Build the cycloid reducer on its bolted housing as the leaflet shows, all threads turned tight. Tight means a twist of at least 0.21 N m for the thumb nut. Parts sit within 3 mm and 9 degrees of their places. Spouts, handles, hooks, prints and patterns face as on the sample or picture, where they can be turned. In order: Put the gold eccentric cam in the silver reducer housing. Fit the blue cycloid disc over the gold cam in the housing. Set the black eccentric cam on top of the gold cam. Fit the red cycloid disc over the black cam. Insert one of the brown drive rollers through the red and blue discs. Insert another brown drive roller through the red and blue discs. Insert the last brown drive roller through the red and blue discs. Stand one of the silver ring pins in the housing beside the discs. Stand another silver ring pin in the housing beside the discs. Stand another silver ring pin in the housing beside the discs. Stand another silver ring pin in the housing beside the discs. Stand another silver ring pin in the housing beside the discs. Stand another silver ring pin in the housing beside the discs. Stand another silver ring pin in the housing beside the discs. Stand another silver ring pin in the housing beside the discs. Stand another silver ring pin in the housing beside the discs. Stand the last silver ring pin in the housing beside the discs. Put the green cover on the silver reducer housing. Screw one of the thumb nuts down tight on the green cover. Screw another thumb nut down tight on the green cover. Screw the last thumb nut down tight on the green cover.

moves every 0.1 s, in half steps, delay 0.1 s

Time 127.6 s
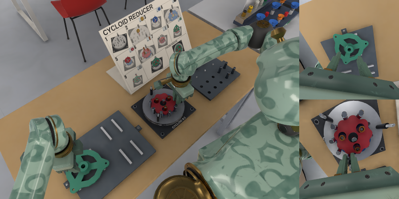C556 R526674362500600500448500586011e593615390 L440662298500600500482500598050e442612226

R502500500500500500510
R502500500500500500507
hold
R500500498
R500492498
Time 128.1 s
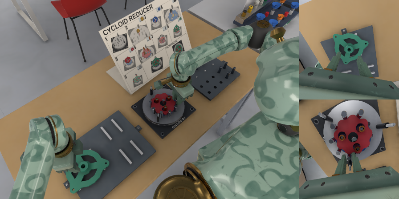C556 R526674362500600500448500586018e593615390 L440662299500600500482500598050e442612226

R500478498
R508458505500500500505
R519442516
R539450532500502500500
R562476550500504500500e571494516
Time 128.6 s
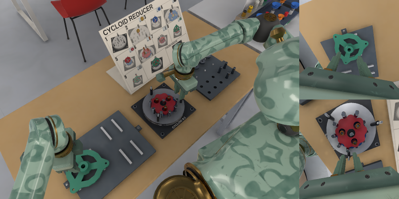C556 R529664365500600500448500586023e595609391 L440662298500600500482500598050e442612226

R575494561500504500500
R579502563500504500500
R579506563500504498500
R579508563500504498500
R579508563
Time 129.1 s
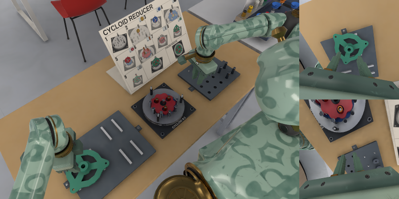C556 R549663382500600500452500588023e618609395 L440662299500600500482500598050e442612226

R577510563500504498500
R577510563
R577510563500504500500
R577510563500504500500
R575510561500504498500
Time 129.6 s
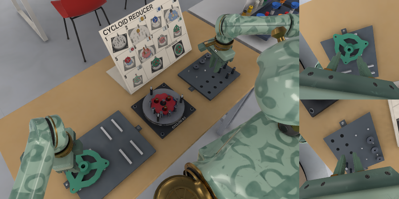C556 R570666400499600500455500589023e641613392 L440662299500600500482500598050e442612226

R558514547
R532520527502502500500
R513518509
R504508502
hold
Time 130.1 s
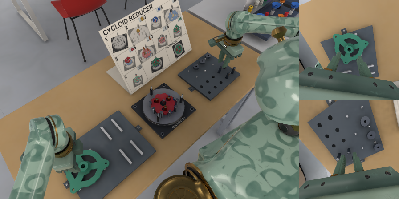C556 R581671409500600500457500590023e650616388 L440662299500600500482500598050e442612226

hold
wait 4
R500508498
R500518498
R500522498
R500522498
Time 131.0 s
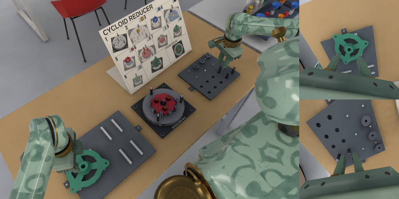C556 R581673409500600500457500590023e650617388 L440662299500600500482500598050e442612226

R500520498
R500516500
hold
R500502500
hold
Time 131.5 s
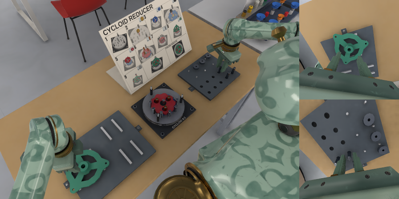C556 R580678409500600500457500590023e650619388 L440662299500600500482500598050e442612226

R500498498500500500485
hold
hold
hold
R500492500500500500497
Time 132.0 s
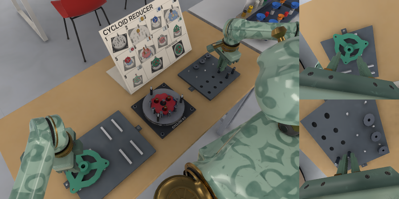C556 R580678409500600500457500590011e650619388 L440662299500600500482500598050e442612226

R500476500500500500497
R487462491500500500497
R462454475500500500497
R437456458500500500497
R422464449500500500497
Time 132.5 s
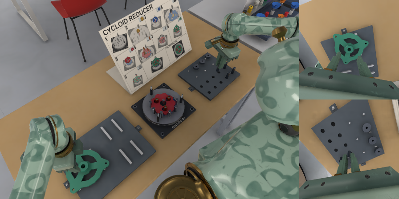C556 R575669405500600500457500590011e647616390 L440662299500600500482500598050e442612226

R416472446500500500497
R416474446500500500497
R417474444498500500497
R415474444498498500497
R415474444500498502497
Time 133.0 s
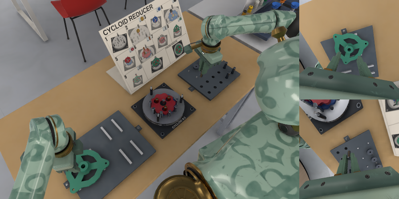C556 R552662390501600500457501590011e626609394 L440662299500600500482500598050e442612226

R417472444500500502497
R417474444500500500497
R417476444500500502497e409486484
R426496451500500502497
R445526463500500502497
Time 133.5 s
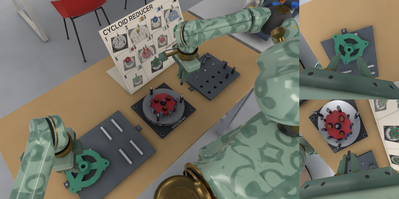C556 R529655374501600500456500590011e601602392 L440662298500600500482500598050e442612226

R468542477500500502497
R487542491500500502497
R498530500500500500497
R502512500500500500497
R502502498500500502497
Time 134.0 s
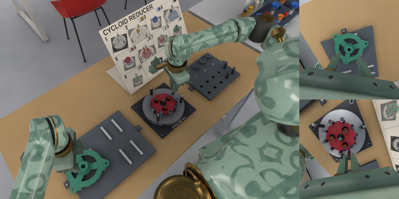C556 R522664370501600500456501590011e592608390 L440662299500600500482500598050e442612226

R502498498500500502497
R502498500500498500497
R500498500500500500497
R500500500500500500497
R502500500502500500497
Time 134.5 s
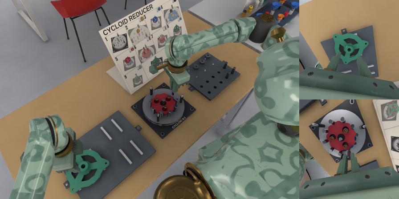C556 R523664370500600500456500590011e592609390 L440662299500600500482500598050e442612226

R502498500500500500497
R500498500500500500497
R500498500500500500497
R502502498500500500497
R502508498498500500497
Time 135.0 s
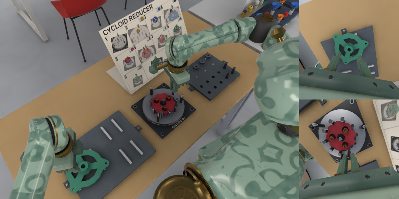C556 R523664370500600500456500590011e592609390 L440662299500600500482500598050e442612226

R502514500498500498497
R500516500500500498497
R500522498500500500497
R502528498500500500497
R502528500500500500497
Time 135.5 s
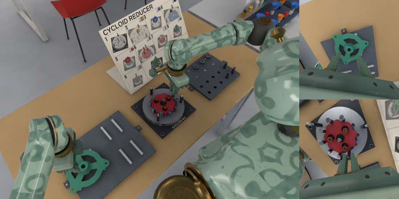C556 R523670370501600499456501590011e592611390 L440662298500600500482500598050e442612226

R500522498500500502497
R500514498
R502504500500500500500
hold
R500500500
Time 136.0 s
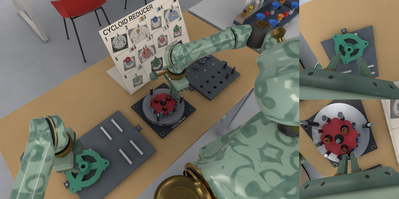C556 R523674370501600499456501590011e592615390 L440662298500600500482500598050e442612226

R500500500500500500497
R500500498500500500507
hold
hold
hold
R502492500
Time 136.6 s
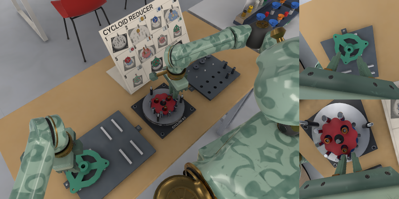C556 R523674370501600499456501590018e592615390 L440662299500600500482500598050e442612226

R502478500
R512460505500500500505
R529444513
R552450523500502500500
R575474533502504500500
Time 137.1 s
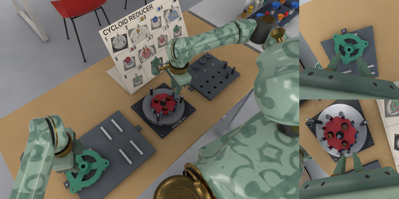C556 R526666371501600499456501590023e596609391 L440662299500600500482500598050e442612226

R589494540502504500500
R591504542500504500500e593512510
R591506540500504500500e596516504
R593508538500504498500
R593510540500504498500
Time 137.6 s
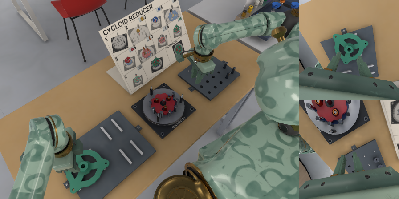C556 R548663382499600500459500591023e620609395 L440662299500600500482500598050e442612226

R591512540500504498500
R591512538500504498500
R591510538
R589510538500504498500
R585510538
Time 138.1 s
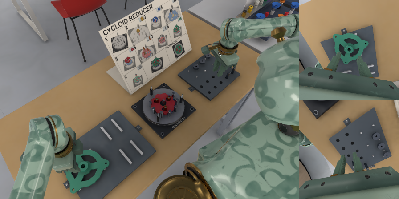C556 R573666394500600500462500593023e646612390 L440662299500600500482500598050e442612226

R566512530500502500500
R537520517500502500500
R516518505
hold
hold
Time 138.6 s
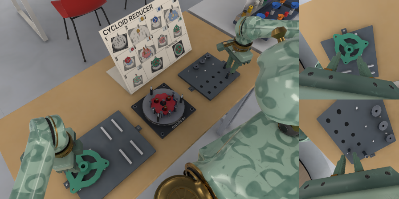C556 R588670400500600500465500593023e659615384 L440662299500600500482500598050e442612226

R500500500
hold
hold
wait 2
R500508498
R500518500
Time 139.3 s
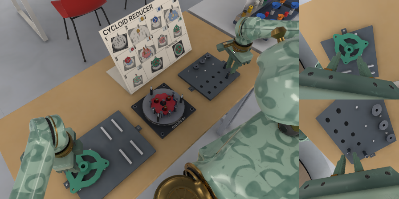C556 R588671400500600500465500594023e659615384 L440662299500600500482500598050e442612226

R500522500
R502522500
R502522500
R500518500
hold
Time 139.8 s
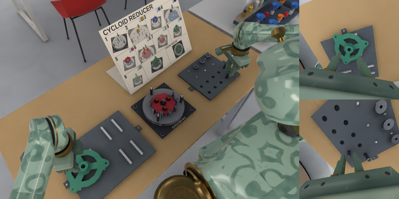C556 R588677401500600500465500594023e658617384 L440662299500600500482500598050e442612226

R500500498
R500498498500500500485
hold
hold
hold
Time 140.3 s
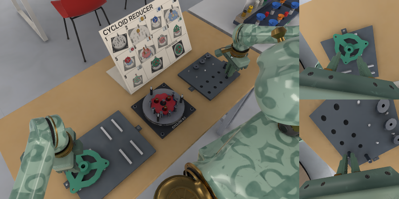C556 R588678400500600500465500594011e658618384 L440662299500600500482500598050e442612226

R502498500500500500497
R500484500500500500497
R494468497502500500497
R469460489502502500497
R440458479500502500497
R418466473498502500497
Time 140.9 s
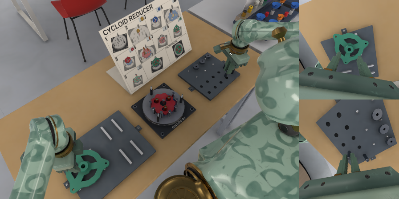C556 R583671399500600501465499594010e656615386 L440662298500600500482500598050e442612226

R408476468500504500497
R405480466500504500497
R403482465500502502497
R403482465500502502497
R403480465500504500497
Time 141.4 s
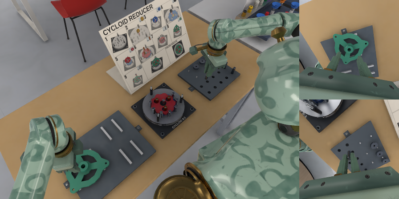C556 R557665389500600500468500595010e632610394 L440662299500600500482500598050e442612226

R403480465500504500497
R404482467500502502497
R404484467500502502497
R404486467500502502497
R406496468500502502497
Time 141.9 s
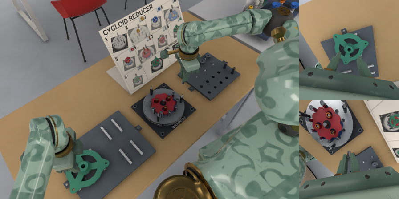C556 R531660380501600500471500596010e604605393 L440662299500600500482500598050e442612226

R416506471502504502497
R447520481502502502497
R479528492500500502497
R496518500
hold
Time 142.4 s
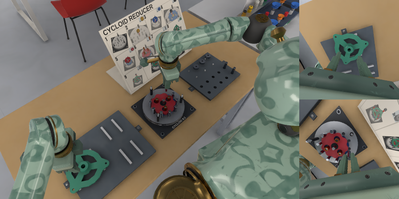C556 R515664374501600500472500596010e587607387 L440662299500600500482500598050e442612226

R502500500500500500497
R502500498500500500497
R502500500500500500497
R500498500500500500497
R500498500500500500497
R500498500500500500497
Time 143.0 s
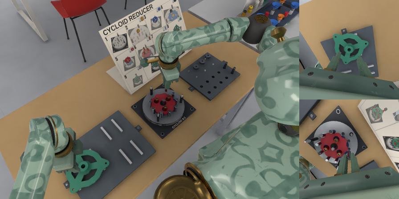C556 R515664374500600500472500596010e587607387 L440662299500600500482500598050e442612226

R502500500500500500497
R502500498500500500497
R500500498500500500497
R500504500500500500497
R500508500500500500497
R500510500500500500497
R500512500500500502497
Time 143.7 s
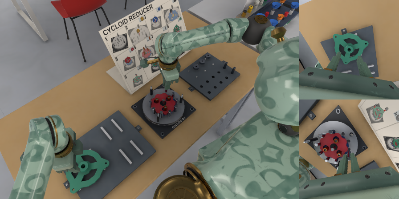C556 R515665374501600500472500596010e587608387 L440662299500600500482500598050e442612226

R500516500500500502497
R502520498500500500497
R502524498500500500497
R500524500500500500497
R500520500500500500497
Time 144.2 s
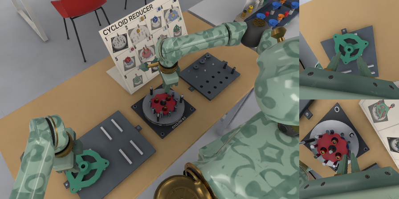C556 R515671374500600500472500596010e587612387 L440662299500600500482500598050e442612226

R502514500
hold
hold
R500500498500500500510
R500500498500500500507
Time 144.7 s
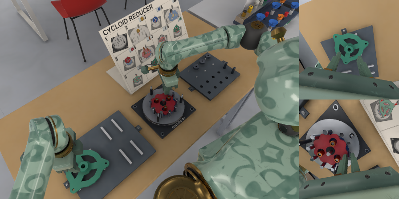C556 R515674375500600500472500596011e587614387 L440662298500600500482500598050e442612226

hold
hold
hold
R502486500
R504468502500500500505
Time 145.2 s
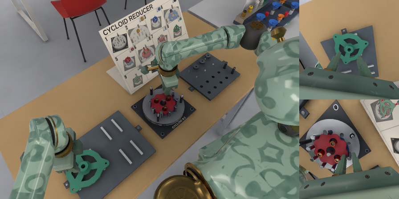C556 R515674374500600500472500596018e587614387 L440662299500600500482500598050e442612226

R521450512
R542444522
R563462534500498500500e564484522
R581486543e580500523
R588500546500496498500e589508520
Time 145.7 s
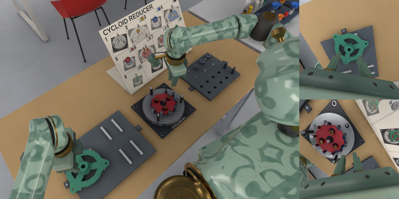C556 R524663379499600500472500596023e596607391 L440662298500600500482500598050e442612226

R590504548
R588508548500498500500
R588510546500498500500
R590508546500496498500
R588508546
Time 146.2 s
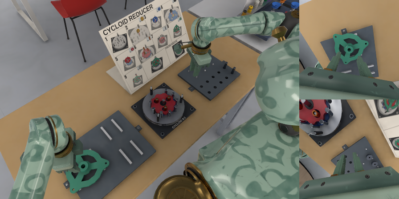C556 R548664393499600500469500595023e621610395 L440662299500600500482500598050e442612226

R588508546500498498500
R588508548500498498500
R588508548500498500500
R586508546500498500500
R585508544500498498500
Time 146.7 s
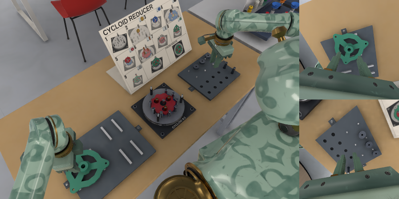C556 R572666407499600500467500594023e643613391 L440662299500600500482500598050e442612226

R577508541500498498500
R552514527
R525520512
R510514505
hold
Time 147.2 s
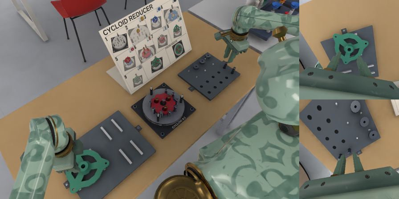C556 R588670416500600500465500594023e655616386 L440662299500600500482500598050e442612226

hold
R500498500500498500500
hold
hold
hold
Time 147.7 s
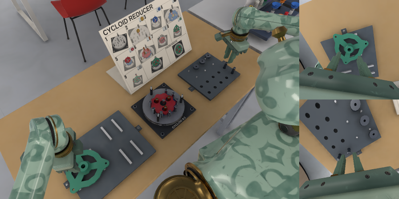C556 R589671416500600500464500593023e655616386 L440662299500600500482500598050e442612226

R498508498
R496516498
R498520500
R500522500
R500520498
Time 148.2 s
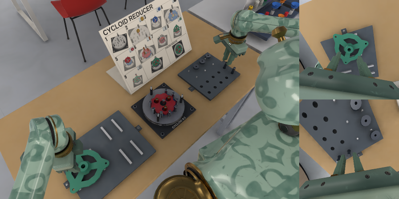C556 R588675416500600500465500594023e655617386 L440662299500600500482500598050e442612226

R500516500502500500500
R500510500
hold
R500498498
R500498498500500500485
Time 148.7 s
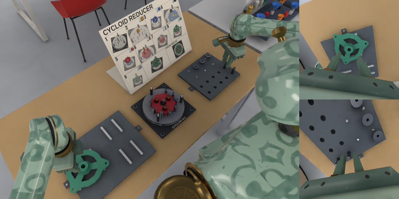C556 R588678416500600500465500594023e655619386 L440662299500600500482500598050e442612226

hold
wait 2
R500496500500500500497
R500484500500500500497
R496470498500500500497
R473462486500500500497
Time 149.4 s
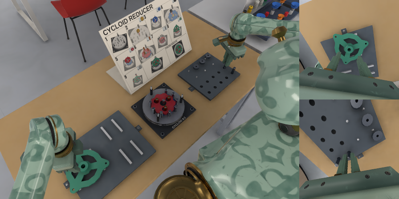C556 R588676416500600500465500594011e655618386 L440662299500600500482500598050e442612226

R448458473500500500497
R427466463500500500497
R415476456500500500497
R412482456500500500497
R412482456500500500497
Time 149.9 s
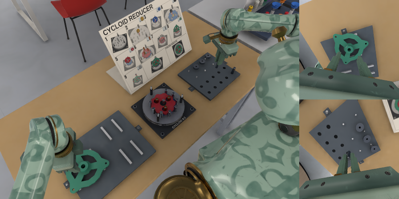C556 R573667408500600501465499594011e644614391 L440662299500600500482500598050e442612226

R412482456500500502497
R412482454500500502497
R414482454500500500497
R414482454500500500497
R412482456500500502497
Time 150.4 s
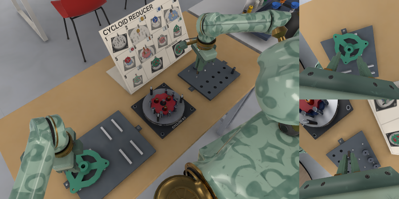C556 R549663395501600501465500594011e621609395 L440662299500600500482500598050e442612226

R412482456500500502497
R412480456500498502497
R412482454500498502497
R412482456500500502497
R415486456500500502497
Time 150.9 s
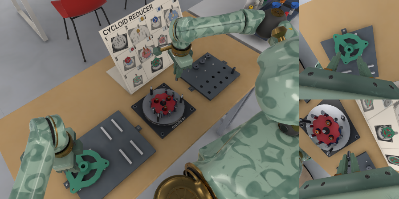C556 R524658383500600500464500593011e596605391 L440662299500600500482500598050e442612226

R427508461500500502497
R444530473500500500497
R469538485500500500497
R490534495502500502497
R502520500500500502497
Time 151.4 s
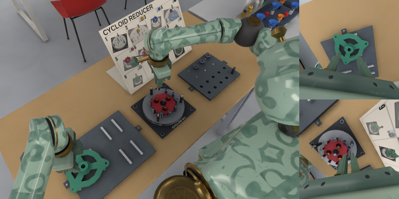C556 R507662374501600500464500593011e578607383 L440662299500600500482500598050e442612226

R504506502500500502497
R502500500500500502497
R500498500500500500497
R500498500500500500497
R502498500500500500497
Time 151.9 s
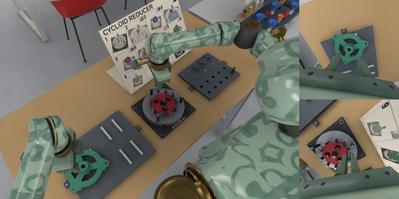C556 R507664374500600500464500593011e579609383 L440662299500600500482500598050e442612226

R502500500500500500497
R502500500500500500497
R500498498500500500497
R500498498500500500497
R500500500500500500497
